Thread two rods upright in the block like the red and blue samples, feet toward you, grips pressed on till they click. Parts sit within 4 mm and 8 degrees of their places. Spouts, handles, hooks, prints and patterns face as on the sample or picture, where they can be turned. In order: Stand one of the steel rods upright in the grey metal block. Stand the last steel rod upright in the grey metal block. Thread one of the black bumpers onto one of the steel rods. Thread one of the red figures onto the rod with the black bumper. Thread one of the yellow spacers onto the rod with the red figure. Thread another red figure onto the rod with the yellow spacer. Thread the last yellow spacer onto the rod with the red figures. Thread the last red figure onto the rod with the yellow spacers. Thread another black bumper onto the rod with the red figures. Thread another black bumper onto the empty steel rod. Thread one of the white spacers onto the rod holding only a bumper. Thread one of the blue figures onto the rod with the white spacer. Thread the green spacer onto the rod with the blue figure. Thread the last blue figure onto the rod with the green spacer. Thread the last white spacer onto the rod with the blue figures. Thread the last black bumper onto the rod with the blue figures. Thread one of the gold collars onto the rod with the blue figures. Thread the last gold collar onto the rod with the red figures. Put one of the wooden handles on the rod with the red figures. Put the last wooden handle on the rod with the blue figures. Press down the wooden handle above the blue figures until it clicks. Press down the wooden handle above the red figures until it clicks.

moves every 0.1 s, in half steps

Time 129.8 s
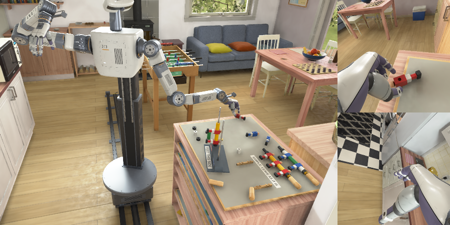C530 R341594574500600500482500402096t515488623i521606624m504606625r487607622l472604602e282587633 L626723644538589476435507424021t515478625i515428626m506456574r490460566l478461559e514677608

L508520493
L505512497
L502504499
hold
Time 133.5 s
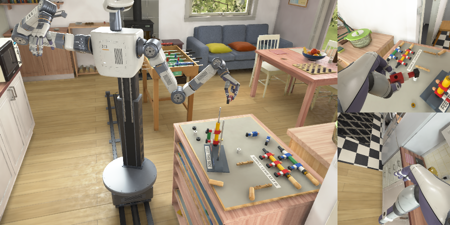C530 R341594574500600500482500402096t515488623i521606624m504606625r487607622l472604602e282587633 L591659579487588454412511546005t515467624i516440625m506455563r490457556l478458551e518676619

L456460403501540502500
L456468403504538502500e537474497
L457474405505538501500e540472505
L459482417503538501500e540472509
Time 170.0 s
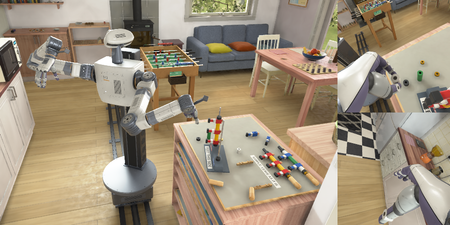C530 R330644588500600500467500406096t515488623i521606624m504606625r487607622l472604602e281637655 L542686558538592506509503400007t515469624i515438625m507455564r490458558l478459552e452681538

L511428427500522500500
L517430426500522500500
L521434425499520498500
L529434426497520499500e522438483
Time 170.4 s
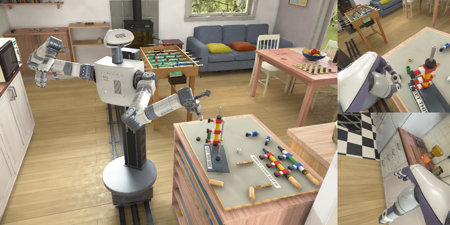C530 R330644588500600500467500406096t515488623i521606624m504606625r487607622l472604602e281637655 L545670542539592500493503400007t515469624i515438625m507455564r490458558l478459552e455670534

L533436425496520498500
L538438425498518497500
L542442425497518495500
L545446430495518496500
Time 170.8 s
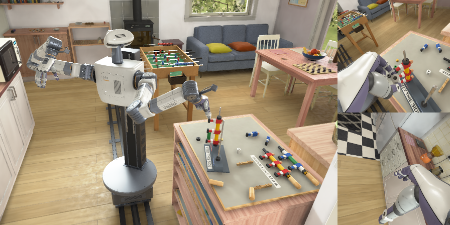C530 R330644588500600500467500406096t515488623i521606624m504606625r487607622l472604602e281637655 L553657526540591494480502402007t515469624i515438625m507455564r490458558l478459552e463657531

L545454437496518498500
L538470455496518498500
L530484471496516498500
L515494487
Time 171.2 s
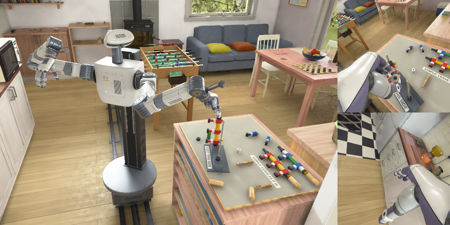C530 R330644588500600500467500406096t515488623i521606624m504606625r487607622l472604602e281637655 L562650515540591487468500405007t515469624i515438625m507455564r490458558l478459552e471650530

L504498495
hold
hold
L511504496e503492501
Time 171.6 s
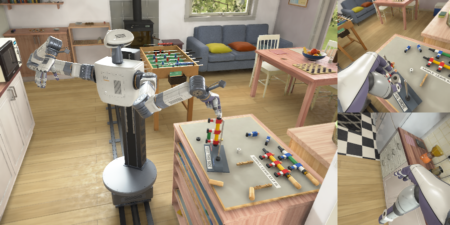C530 R330644588500600500467500406096t515488623i521606624m504606625r487607622l472604602e281637655 L562650514540590486467500406007t515469624i515438625m507455564r490458558l478459552e471650530

L522508490502500499500
L525508488
L524510489503500501500
L514512492
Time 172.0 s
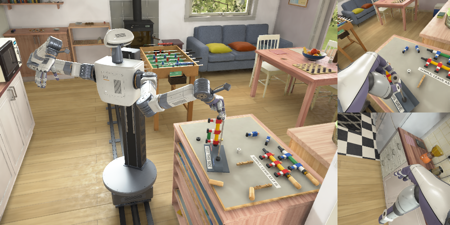C530 R330644588500600500467500406096t515488623i521606624m504606625r487607622l472604602e281637656 L567652512540591487467502406007t515469624i515438625m507455564r490458558l478459552e475648530

L503518498
L498524501
L498534501
L500558500
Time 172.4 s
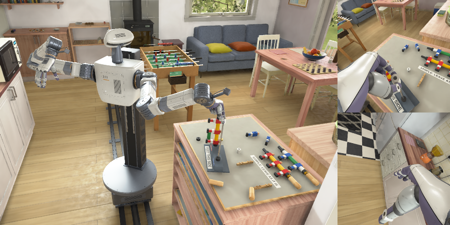C530 R330644588500600500467500406096t515488623i521606624m504606625r487607622l472604602e281637656 L567657512540591487467502406007t515469624i515438625m507455564r490458558l478459552e475652530

L502580499
L502594499e481556504
L499600498e482558506
L497602499e480558509
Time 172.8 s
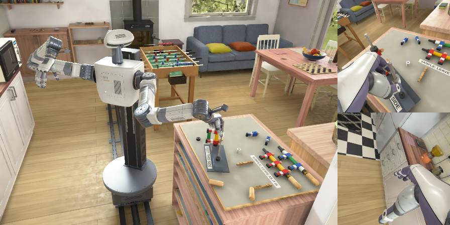C530 R330644588500600500467500406096t515488623i521606624m504606625r487607622l472604602e281637655 L567678512540591487467502406007t515469624i515438625m507455564r490458558l478459552e471664531

L498604501
L500604500
L501604502
L500590500
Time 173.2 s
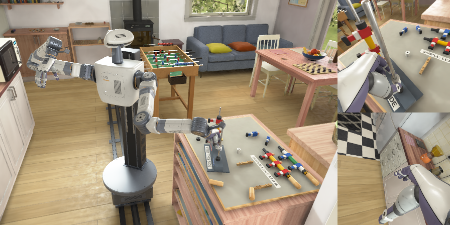C530 R330644588500600500467500406096t515488623i521606624m504606625r487607622l472604602e281637655 L568701512540591487467502406007t515469624i515438625m507455564r490458558l478459552e469677534

L497576499
L498554501
L500534500t501494499i501505499e496512505
L500516500t500498500i500502500e496500500
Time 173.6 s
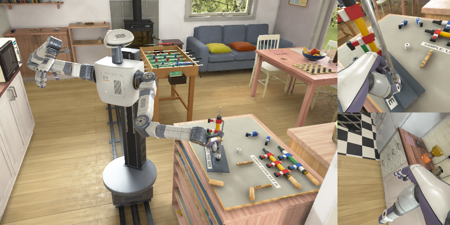C530 R330644588500600500467500406096t515488623i521606624m504606625r487607622l472604602e281637655 L567711512540591487467502406007t515469624i515437625m507455564r490458558l478459552e469683536

Lt500501500i500499500
Lt500504500i500497500
Lt500505500i500495500
Lt500508500i500493500m500499503r500500502l500501502
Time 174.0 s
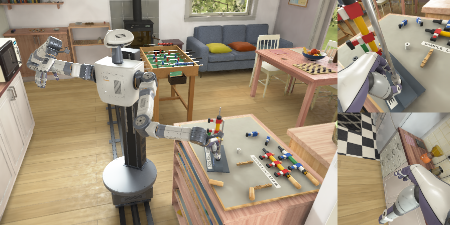C530 R330644588500600500467500406096t515488623i521606624m504606625r487607622l472604602e281637655 L567711512540591487467502406014t515473624i515433626m507455564r490458558l478459552e468683536

Lt500506500m500500504l501502503
Lm500500506r500501506l501501505
Lm500500506
Lm500501505r500501505l500500503
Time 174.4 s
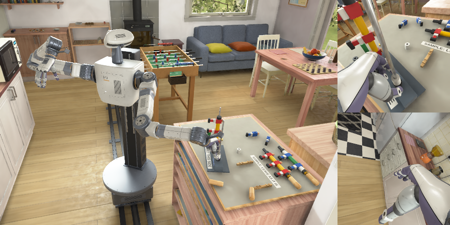C530 R330644588500600500467500406096t515488623i521606624m504606625r487607622l472604602e281637655 L567711512540591487467502406021t515478624i515429625m507455571r490459564l479461558e468683536

Lm500501504r500500502
Lm500500502r500500502l500500502
Lm500500501
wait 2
L482484506501504502500
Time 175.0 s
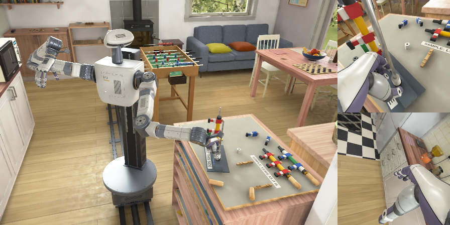C530 R330644588500600500467500406096t515488623i521606624m504606625r487607622l472604602e281637655 L567711512540591487467502406021t515478624i515429625m507456574r490460566l479461560e468683536

L465466511502508503500
L453438518504516507500
L451418524506526510500
L457410529509532511500
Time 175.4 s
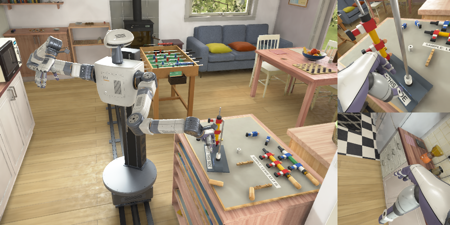C530 R330644588500600500467500406096t515488623i521606624m504606625r487607622l472604602e281637655 L558699515534593485455502410021t515478624i515429625m507456574r490460566l479461560e459679536

L468412537513534511500e456458495
L480422542516534507500e467460496
L486430543516534504500e471466498
L491434544518536503500
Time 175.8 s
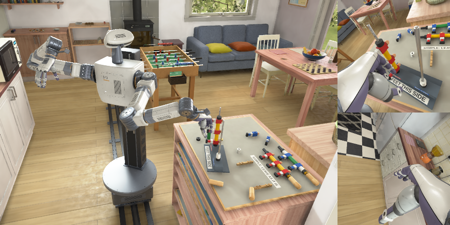C530 R330644588500600500467500406096t515488623i521606624m504606625r487607622l472604602e281637655 L553682524525596487434507425021t515478624i515429625m507456574r490460566l479461560e451671535

L495440547519534501500
L499444551518534499500
L502446552517536497500
L506450550519536496500
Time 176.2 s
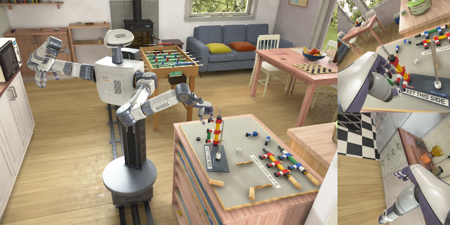C530 R330644588500600500467500406096t515488623i521606624m504606625r487607622l472604602e281637655 L552669535523597493417516446021t515478624i515429625m507456574r490460566l479461560e447665535

L508456551519534496500
L516464551518534494500
L522474550519534496500
L531486549520536498500
